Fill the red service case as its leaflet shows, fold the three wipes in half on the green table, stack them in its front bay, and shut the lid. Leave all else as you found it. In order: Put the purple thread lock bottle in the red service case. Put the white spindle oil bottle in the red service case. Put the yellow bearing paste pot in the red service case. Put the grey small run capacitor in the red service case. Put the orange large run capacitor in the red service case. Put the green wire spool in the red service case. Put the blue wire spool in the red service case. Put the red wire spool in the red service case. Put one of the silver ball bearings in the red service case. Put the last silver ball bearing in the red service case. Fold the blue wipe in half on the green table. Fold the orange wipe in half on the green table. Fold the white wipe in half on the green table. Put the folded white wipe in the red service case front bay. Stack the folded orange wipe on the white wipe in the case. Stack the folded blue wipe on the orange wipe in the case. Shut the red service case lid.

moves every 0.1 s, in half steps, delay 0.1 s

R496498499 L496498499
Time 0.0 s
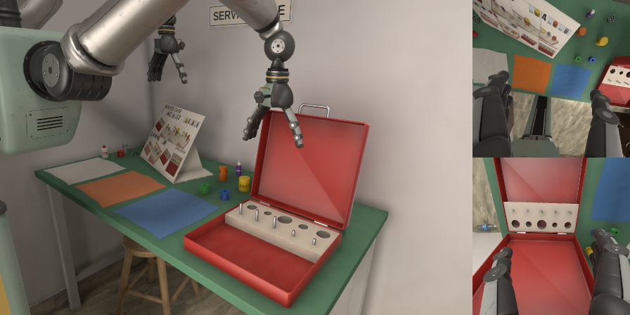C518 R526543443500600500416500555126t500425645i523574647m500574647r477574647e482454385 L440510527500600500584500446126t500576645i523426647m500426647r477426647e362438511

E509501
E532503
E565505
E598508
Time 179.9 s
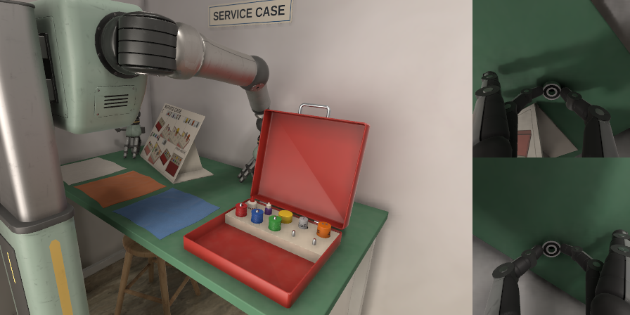C518 R531610532500600500401500486026t500478644i523595636m500522646r477595636e512502468 L374610618500600500505500600026t500524645i523411640m500480646r477411640e345497560

Li500501501r500501501
Ri500496503r500496502
Ri500495503r500495503
Ri500497502r500495503
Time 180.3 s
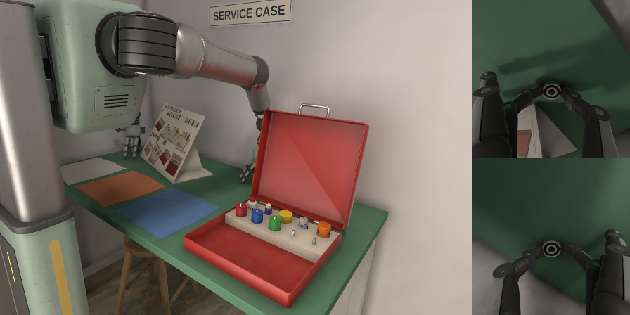C518 R531610532500600500401500486026t500478644i523588640m500522646r477587641e512502468 L374609618500600500505500600026t500524645i523412640m500480646r477412640e345497560

Ri500500499r500495502
R500500496i500499500r500497501
R500498496i500498501r500497501 L500494496
R500492496i500495502r500496502 L500488496
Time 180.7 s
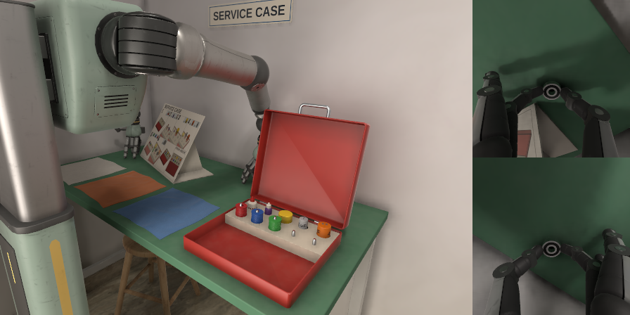C518 R531610532500600500401500486026t500478644i523585642m500522646r477581643e512502468 L374609618500600500505500600026t500524645i523413641m500480646r477413641e345497560

R500484496 L501482497
R500478496 L501478497
R500476496i500496502 L499474498
R498476495 L498476496
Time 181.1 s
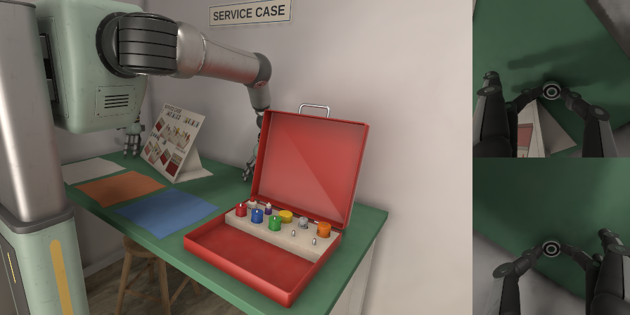C518 R531607532500600501401500486026t500478644i523580644m500521646r477578645e513500467 L375606618500600500505500600026t500524645i523413641m500480646r477413641e344495560

R498478496 L501478497
R501482497 L501480497
R500490496
hold
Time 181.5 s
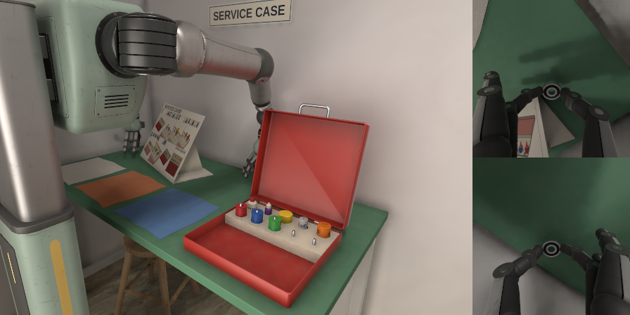C518 R531603532500600501401500486026t500478645i523577645m500521646r477578645e515497466 L374602618500600500505500600026t500524645i523413641m500480646r477413641e342493560

hold
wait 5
R499498494
hold
hold
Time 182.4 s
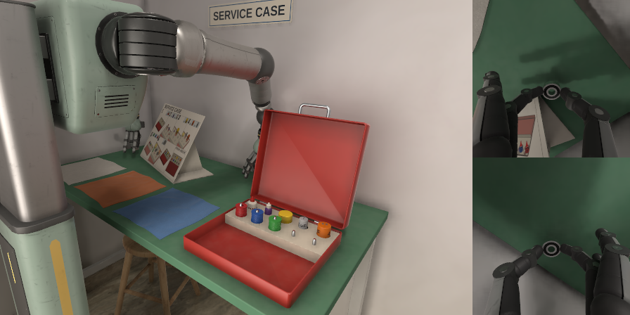C518 R531603532500600500401500486026t500478645i523577645m500521646r477578645e515497466 L374602618500600500505500600026t500524645i523413641m500480646r477413641e342493560

hold
hold
R498488496 L500490496
R496478495 L500482496
R495464494 L498470495
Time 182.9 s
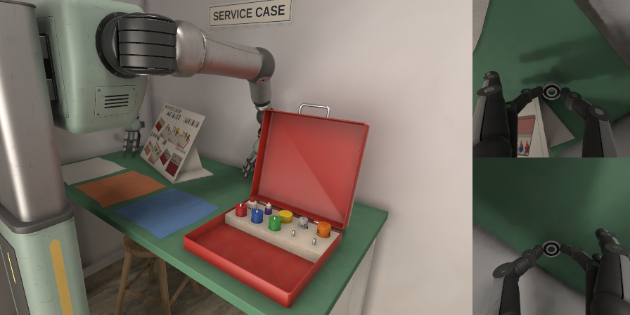C518 R531601532500600500401500486026t500478645i523577645m500521646r477578645e516495465 L374601618500600500505500600026t500524645i523413641m500480646r477413641e342492560

R492452493 L496464491
R482448490 L494460487
R470456483 L492462482
R451466474e517470484 L486468469e469478490
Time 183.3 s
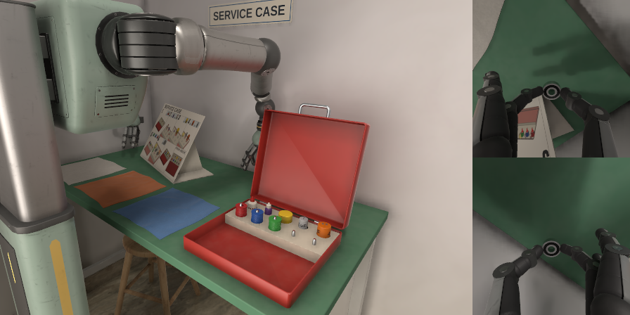C518 R528592531500600501401501486026t500478645i523577645m500521646r477578645e520488462 L373594616500600500505500600026t500524645i523413641m500480646r477413641e336488558

R437476463 L479476455
R430480457 L472482444
R427484452 L470486439
R430486444 L471484441
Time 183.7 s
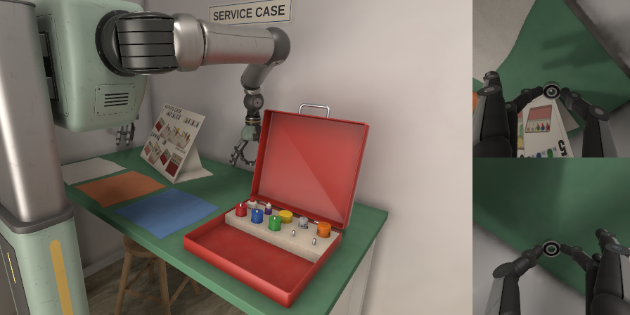C518 R516587524501600501401501486026t500478645i523577645m500521646r477578645e524484457 L369590608500600500505500600026t500524645i523413641m500480646r477413641e327486555

R438488432 L471484441
R443490423e524490465 L470484439
R445490418 L472484438
R444492416 L479486439
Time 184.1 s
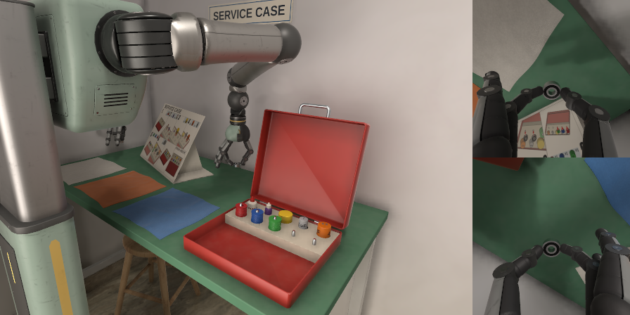C518 R502585510501600501401501486026t500478645i523577645m500521646r477578645e530482449 L362587595500600500505500600026t500524645i523413641m500480646r477413641e314487547

R445492419 L489486441500498500500
R452492419 L510488440500492500500
R460492417499502503500e516496468 L529490438498484501500
R481494416 L542490437498482501500
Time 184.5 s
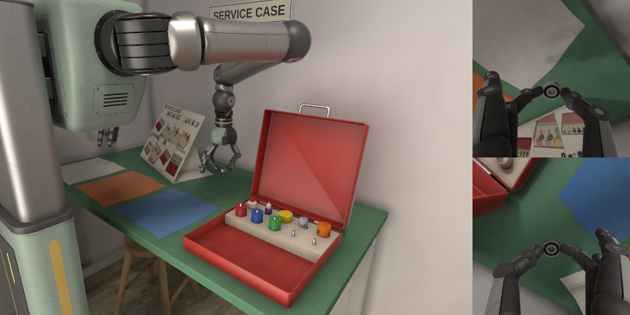C518 R490583492501600501401501486026t500478645i523577645m500521646r477578645e534482441 L360585582500600501502499600026t500524645i523413641m500480646r477413641e305488540

R503494415498504501500 L549490438500482500500
R518494415498506501500 L550490437500480500500
R528494417498506501500 L548490436499480498500
R540494420 L548490436499482498500
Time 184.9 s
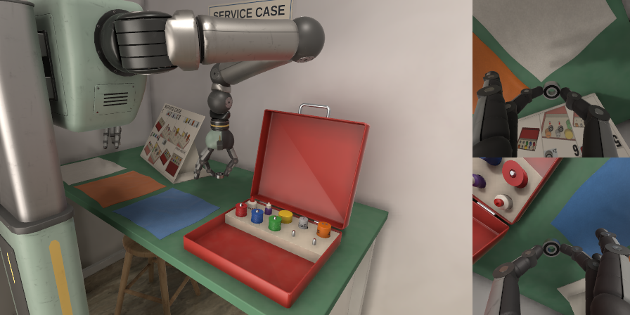C518 R490582472500600500401500490026t500478645i523577645m500521646r477578645e541482424 L372583567500600500485500599026t500524645i523413641m500480646r477413641e308488542

R553494423 L548492436500482500500
R564498429e514496386 L547492439500482500500
R572498432 L549490438500480500500e542486529
R572498432 L549490438499480498500e549482530
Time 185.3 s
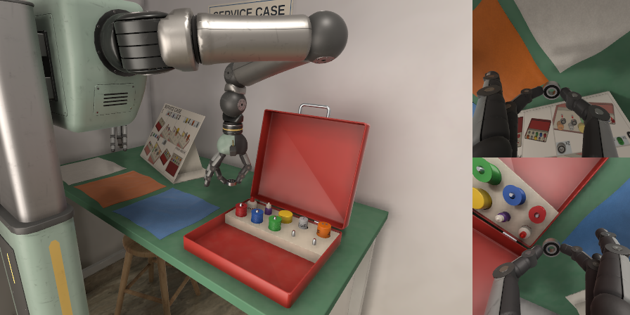C518 R501581458500600500400500491026t500478645i523577645m500521646r477578645e543482406 L381581555500600500474500596026t500524645i523413641m500480646r477413641e312487546

R572498432 L548490441499482498500
R571500434 L548494445498484501500
R567500439 L548494452500486500500
R565502440499502498500 L550496455499486498500
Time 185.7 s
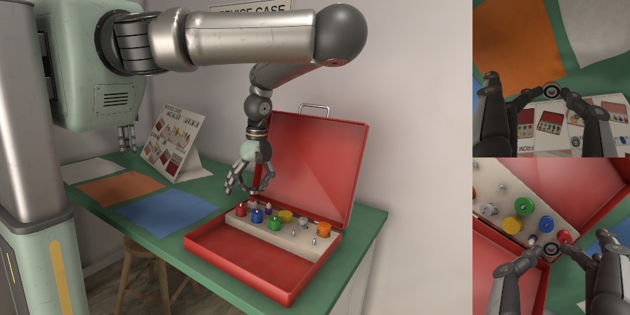C518 R517581443499600500400499490026t500478645i523577645m500521646r477578645e541484380 L392580543500600500460500592026t500524645i523413641m500480646r477413641e324484553

R567502439 L550498455499486498500
R563502440 L548496456500488500500e581486527
R563502440 L548496456500488500500
R563502440 L549496458499488498500
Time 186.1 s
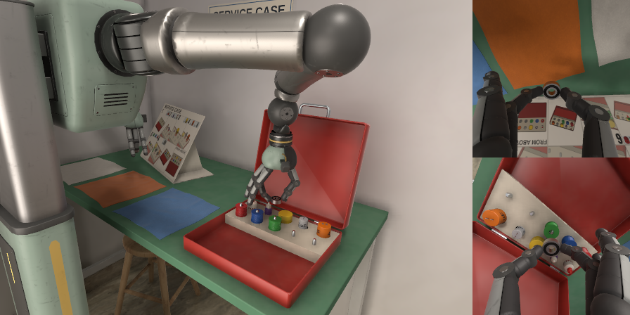C518 R531582430500600500400500491026t500478645i523577645m500521646r477578645e534487361 L403579533500600500451500587026t500524645i523413641m500480646r477413641e341482559

R562502443 L548498456499488498500
R551508448 L548498456500488500500e590490509
R544514451 L549496458500486500500t500490497m500511497e597476502
R534520460 L547496459499486498500e588476495
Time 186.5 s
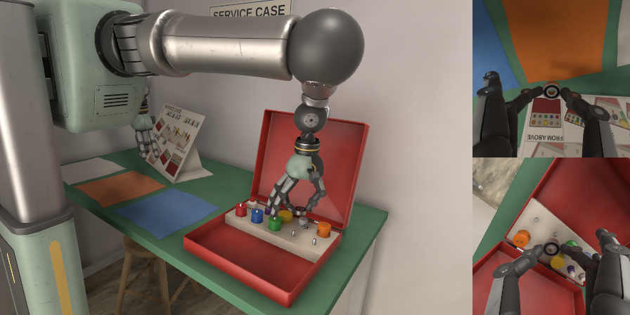C518 R545583418500600500400500491026t500478645i523577645m500521646r477578645e527490351 L414579523500600500443500582026t500524645i523413641m500480646r477413641e360480563

R526524466 L543498460499488498500
R516524477 L532498470497492499500
R508526488 L520498482498494501500
R500526496 L508498490
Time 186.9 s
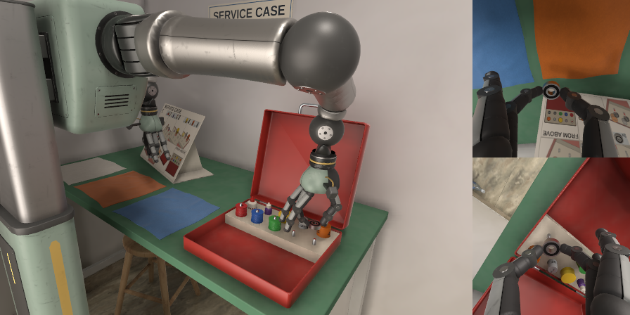C518 R552589411500600500400500491026t500478645i523577645m500521646r477578645e525492348 L425579514500600500436500577026t500523645i523413641m500479647r477413641e378477561

R497524499
R497520499 Lt500492497
R497512499
hold
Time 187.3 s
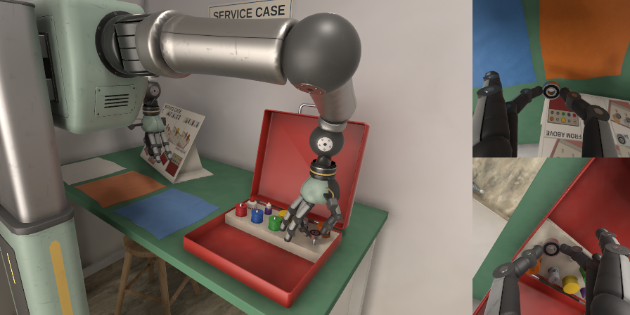C518 R552595410500600500400500491026t500478645i523577645m500521646r477578645e526492349 L425578513499600500435500576026t500523645i523413641m500479647r477413641e379477561

hold
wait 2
L496500502
R495498504 L495500504502500499500
hold
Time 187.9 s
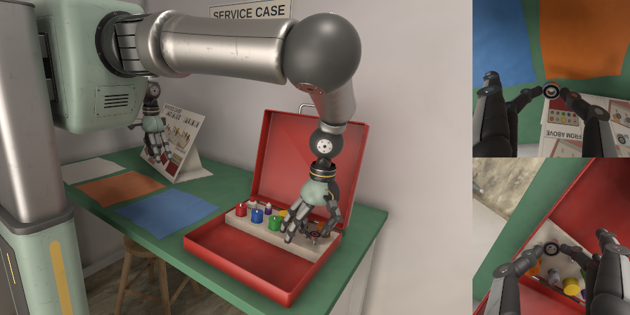C518 R552595410500600500400500491026t500478645i523577645m500521646r477578645e526492349 L425579514500600500435500576026t500523645i523413641m500479647r477413641e378477561

hold
R497496499
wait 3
Lm500513496
hold
hold
R498498501
R502500504
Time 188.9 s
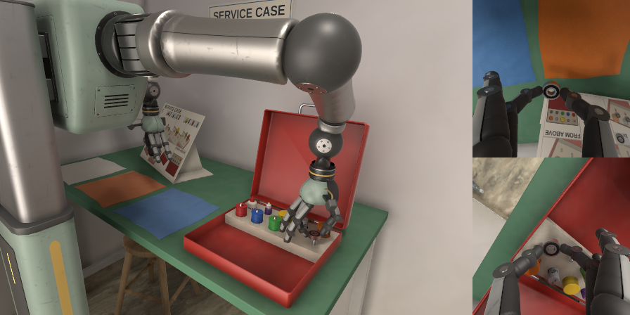C518 R552595411500600500400500491026t500478645i523577645m500521646r477578645e526492350 L425579514500600500435500576026t500523645i523413641m500479647r477413641e378477561

R504502505
R503502503
R500502500
R497502499
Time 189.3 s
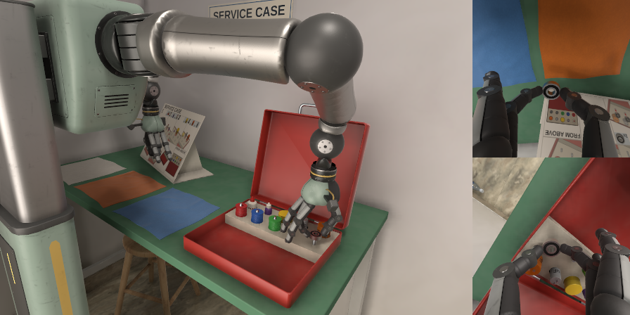C518 R553596412500600500400500491026t500478645i523577645m500521646r477578645e527491351 L425579514500600500435500576026t500523645i523413641m500479647r477413641e378477561

R497504499
R498504501
R498504501
R496502500
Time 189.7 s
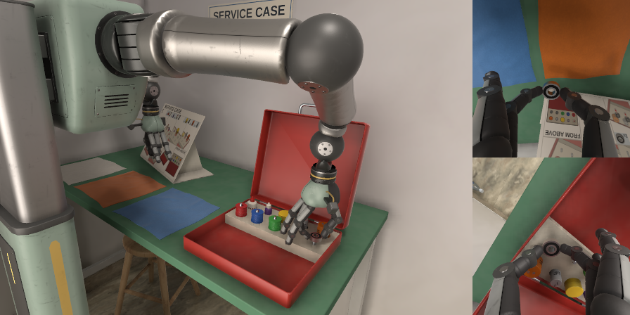C518 R553597412500600500400500491026t500478645i523577645m500521646r477578645e527491351 L425579514500600500435500576026t500523645i523413641m500479647r477413641e378477561

R496502500
R497502499
hold
hold
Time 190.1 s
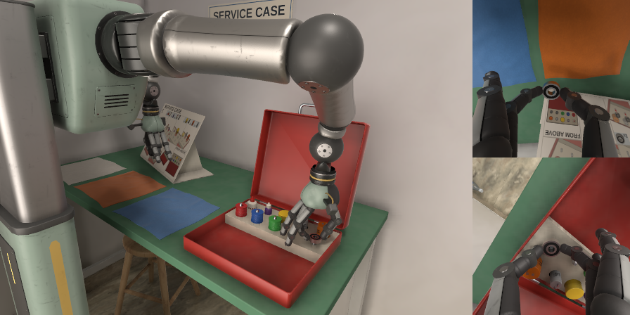C518 R553598412500600500400500491026t500478645i523577645m500521646r477578645e528491352 L425579514500600500435500576026t500523645i523413641m500479647r477413641e378477561

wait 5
R497500499
R497502499
R497504499
R497508499
R497508499
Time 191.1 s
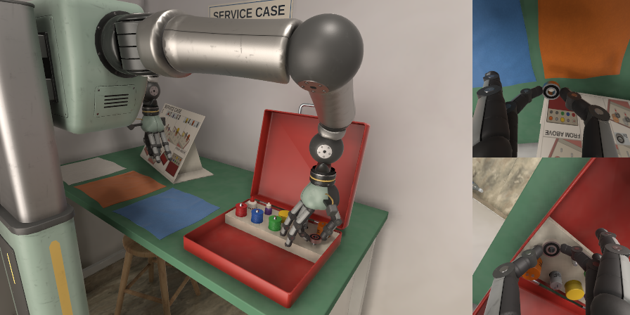C518 R553599412500600500400500491026t500478644i523577645m500521646r477578645e528491352 L425579514500600500435500576026t500523645i523413641m500479647r477413641e378477561

R497510499
R497510499
R497508499
hold
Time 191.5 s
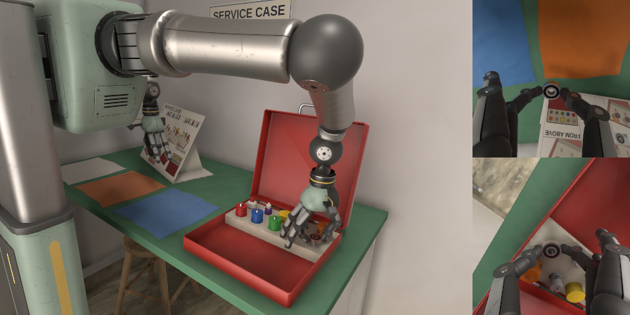C518 R553600412500600500400500491026t500478644i523577645m500521646r477578645e528491352 L425579514500600500435500576026t500523645i523413641m500479647r477413641e378477561

hold
Rt500506498m500491498
Rt500502499m500497499
Rt500499500m500501500
hold
Rt500499500
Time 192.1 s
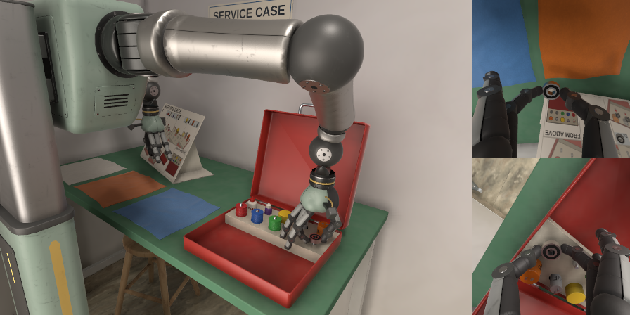C518 R553600412500600500400500491029t500476644i523577645m500523646r477578645e528492352 L425579514500600500435500576026t500523645i523413641m500479647r477413641e378477561

R497498499t500499500m500501500
Rt500497500m500503500
Rt500493500i500508496m500506500r500508496
Rt500494500i500515492m500505500r500514492
Ri500516491r500514492
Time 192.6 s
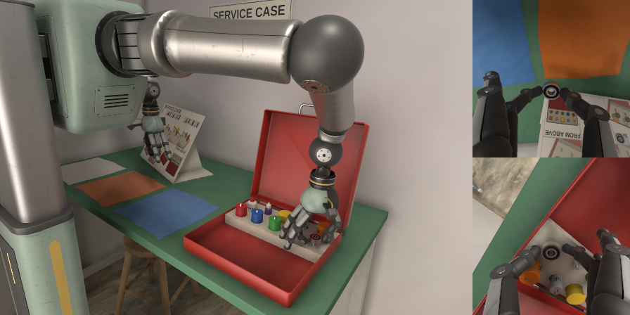C518 R553601411500600500400500491037t500472645i523581644m500527646r477582643e528492352 L425579514500600500435500576026t500523645i523413641m500479647r477413641e378477561

Ri500513491r500513491
Ri500511492r500512491
Ri500509493r500509493
Rr500506495
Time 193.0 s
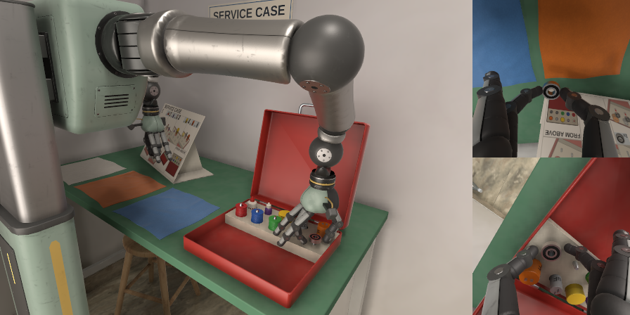C518 R553601412500600500400500491042t500469645i523599633m500529646r477598633e528492352 L425579514500600500435500576026t500523645i523413641m500479647r477413641e378477561

hold
Ri500501499
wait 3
Ri500502498
hold
R497492499
R497484499
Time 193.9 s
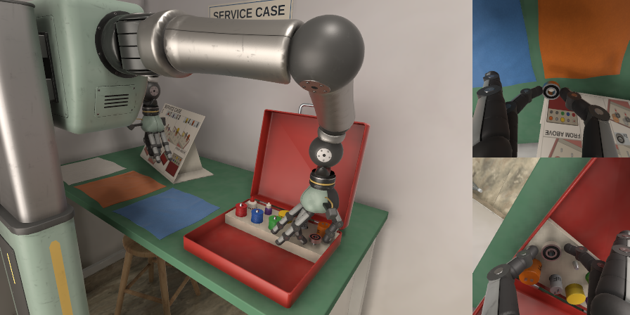C518 R553601411500600500400500491042t500469645i523601631m500529646r477602629e528492352 L425579514500600500435500576026t500523645i523413641m500479647r477413641e378477561

R498478501
R498476501t500501500i500502498
R497480499t500504500m500496500
R497484499t500506500m500495500
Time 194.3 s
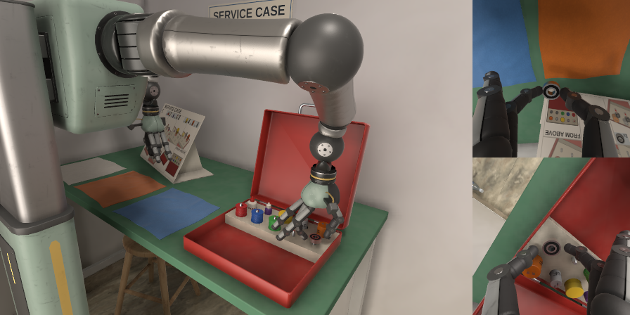C518 R553597412500600500400500491042t500469645i523601631m500529646r477602629e527491351 L425579514500600500435500576026t500523645i523413641m500479647r477413641e378477561

R497490499t500508500m500492500
R498494501t500510500m500490500
Rt500511500m500489500
Rt500503499i500502498m500496499
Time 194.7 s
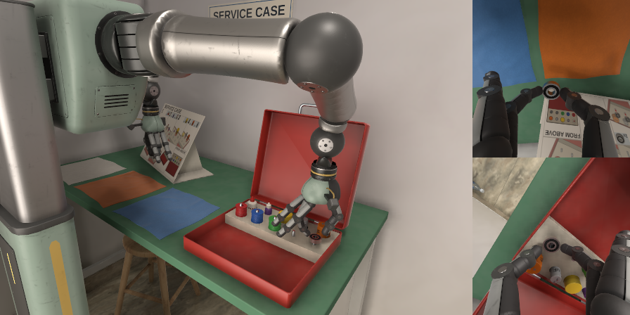C518 R553595411500600500400500491027t500477645i523600631m500521646r477602629e527491350 L425579514500600500435500576026t500523645i523413641m500479647r477413641e378477561

Rt500514495i500499500m500480492r500496503 Lm500514495
Rt500501501i500502498m500499501r500501500
Rt500502501m500500502
Rt500502500m500498500r500501499
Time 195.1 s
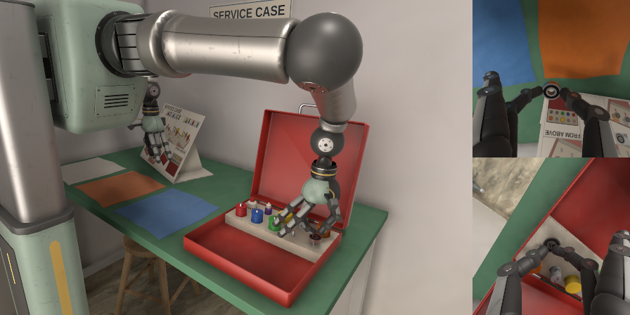C518 R553595412500600500400500491003t500487643i523598633m500507643r477600631e527491351 L425579514500600500435500576026t500523645i523413641m500479647r477413641e378477561

Rt500498501m500502501r500501499
Rt500501500m500498500
Rt500509497i500501499m500487495r500497503
Rt500500501i500503497m500502501r500501500
Ri500504496
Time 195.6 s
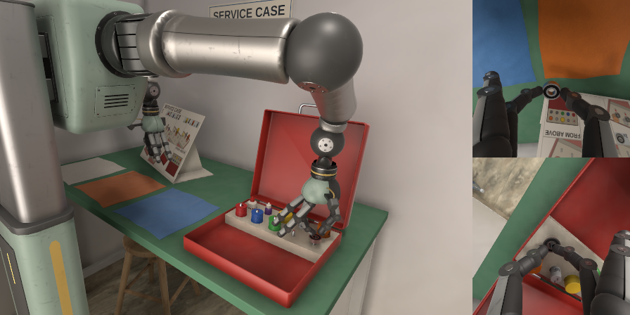C518 R553595412500600500400500491000t500489643i523599633m500504644r477602630e527491351 L425579514500600500435500576026t500523645i523413641m500479647r477413641e378477561

Ri500504496m500508503r500501499
R496500500
R496502500
R496504500r500502498
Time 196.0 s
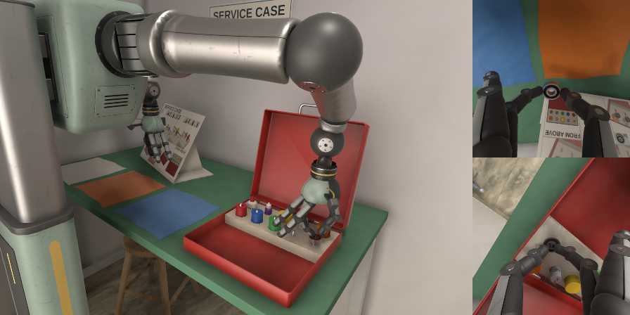C518 R553595412500600500400500491008t500486645i523598633m500512647r477601631e527491351 L425579514500600500435500576026t500523645i523413641m500479647r477413641e378477561

R496506500
R497506499i500504496
R497508499
R497510499r500503497
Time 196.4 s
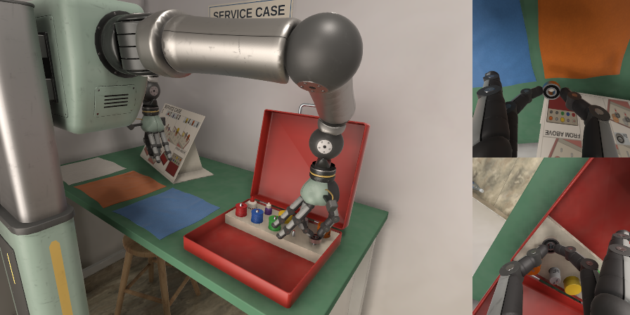C518 R552596412500600500400500491009t500485645i523598633m500512646r477601631e527491351 L425579514500600500435500576026t500523645i523413641m500479647r477413641e378477561

R497514499
R499516498i500504496
R499518498t500501500m500502502
R498518496i500505496m500504502r500502498
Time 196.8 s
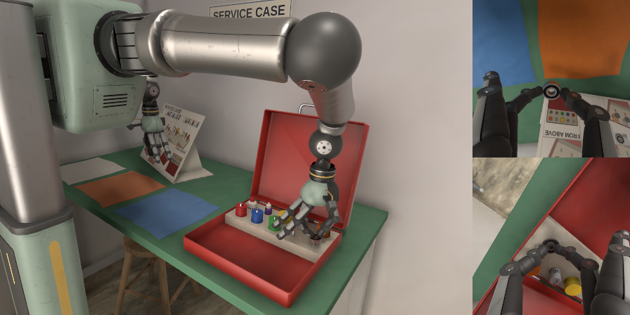C518 R552596412500600501400500491008t500486645i523598633m500511645r477601631e527491351 L425579514500600500435500576026t500523645i523413641m500479647r477413641e379477561

Rt500504499i500504496m500498500r500501499
Rt500507497i500501499m500493498r500499501
Rt500510496i500497503m500488496r500496504
Rt500510496i500495504m500489496r500494505
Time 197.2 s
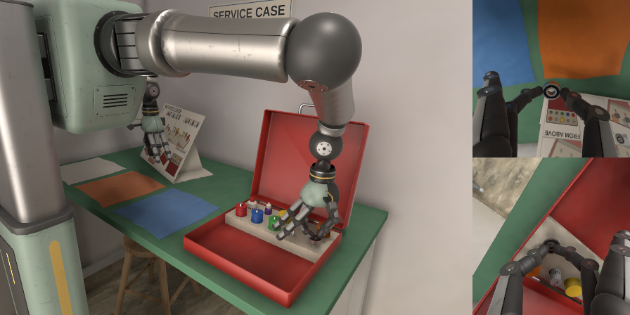C518 R553597412500600501400500491005t500487644i523598633m500509644r477599632e528491352 L425579514500600500435500576026t500523645i523413641m500479647r477413641e378477561

Rt500508497i500494504m500495498r500493505 L497498499
Rt500504499i500495504m500500501r500494505
Rt500502500i500495503m500503502r500495504
Rt500501500i500496503m500505502r500496503
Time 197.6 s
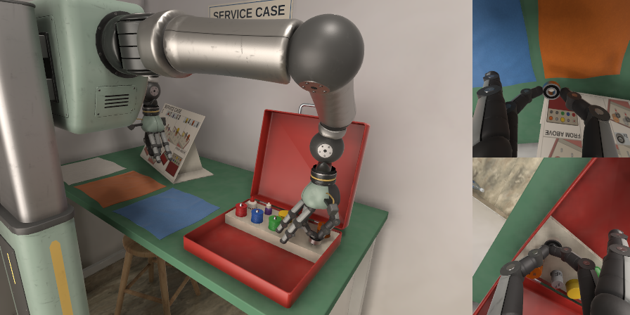C518 R553598412501600501400501491000t500489643i523592638m500503642r477592638e528491352 L425579514500600500435500576026t500523645i523413641m500479647r477413641e378477561

Rt500501500i500499500m500507503r500501499
R492500497t500501500i500502499m500506503r500504497
R492496497t500500501i500504497r500504497
R492494497t500499500i500508494m500506503r500508494
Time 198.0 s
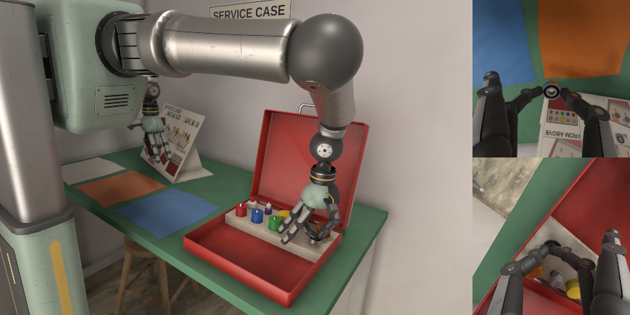C518 R553598412501600501400501491000t500488644i523588640m500504643r477589640e528491352 L425579514500600500435500576026t500523645i523413641m500479647r477413641e378477561

R492492497t500498500m500508503r500508494
Rt500496500i500511491m500510503r500506495
R497496497i500510491m500509503r500509492
Rm500509502r500506495
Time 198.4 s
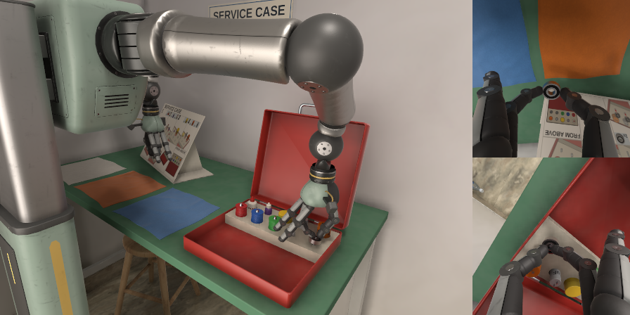C518 R552597412500600500400500491005t500486645i523594636m500508644r477596635e527491351 L425579514500600500435500576026t500523645i523413641m500479647r477413641e378477561

Ri500507494m500509503r500505495
Ri500505496m500509503
Ri500503497m500509503
R496500500i500501498m500510503r500504497
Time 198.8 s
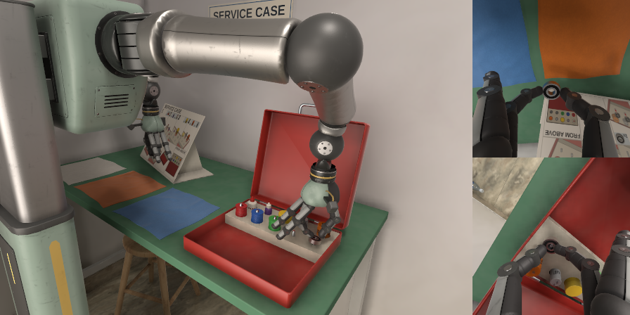C518 R553596411500600500400500491011t500483645i523602630m500512645r477600632e527491351 L425579514500600500435500576026t500523645i523413641m500479647r477413641e378477561

Ri500501499r500504496
Rm500510503
Rm500510504r500501499
Rm500510504
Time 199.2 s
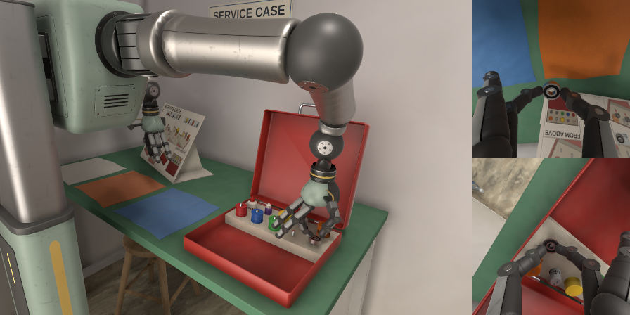C518 R553596412500600500400500491014t500483645i523603629m500514645r477602629e527491351 L425579514500600500435500576026t500523645i523413641m500479647r477413641e378477561

hold
hold
hold
R496504500
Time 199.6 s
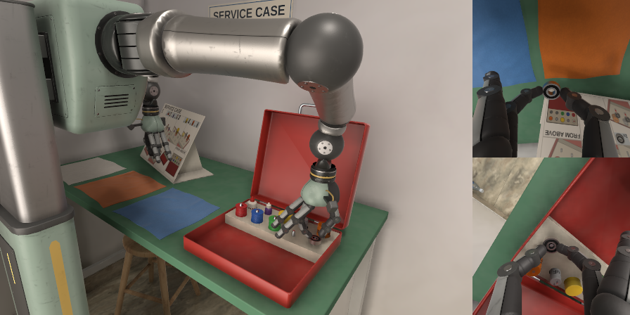C518 R553596412500600500400500491016t500483645i523603629m500516647r477603629e527491351 L425579514500600500435500576026t500523645i523413641m500479647r477413641e378477561

R496508500
R496508500m500502500
R498506501m500495498
R497510499m500494498
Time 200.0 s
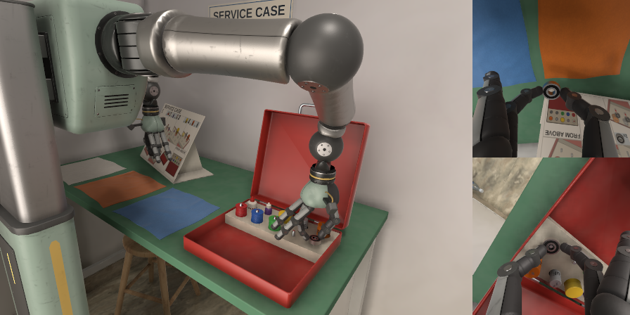C518 R552597412500600500400500491021t500483645i523603629m500522649r477603629e527491352 L425579514500600500435500576026t500523645i523413641m500479647r477413641e378477561

R497510499m500494498
R497512499
R497512499t500504499i500498502m500490497r500498502
Rt500508498i500494505m500485495r500494505
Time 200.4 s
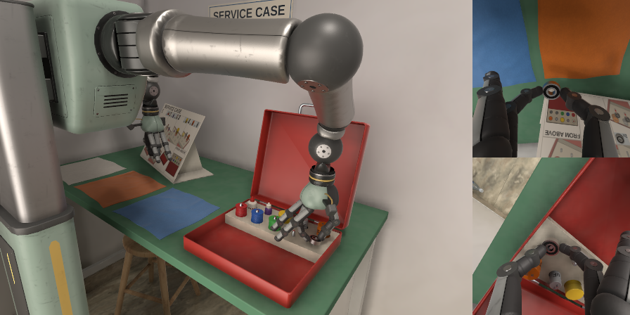C518 R552599412500600500400500491019t500483645i523603629m500520647r477603629e528491352 L425579514500600500435500576026t500523645i523413641m500479647r477413641e378477561

Rt500512496m500479492
Rt500514495i500494505m500477491r500494505
Rt500512495i500494505r500494505
Rt500511496i500494505m500481493r500494505
